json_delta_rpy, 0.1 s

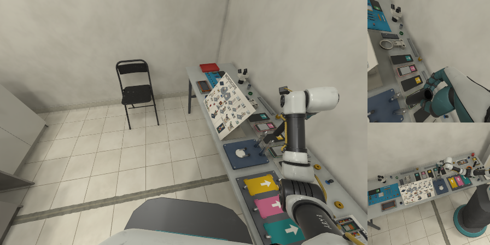R 534 -442 312, -1 0 -100, 78 -63 -1, 23, tips 15 27 124, 24 65 125, 7 65 125, -10 43 56, -22 41 51. Base. Camera 70 3 783, 65 7 -76, 10 -99 0

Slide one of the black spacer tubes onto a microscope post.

{"arm": {"position": {"x": 8.2, "y": 6.8, "z": 4.9}, "rotation": {"roll": 0.0, "pitch": -0.2, "yaw": 2.3}, "grip": 0.09}}
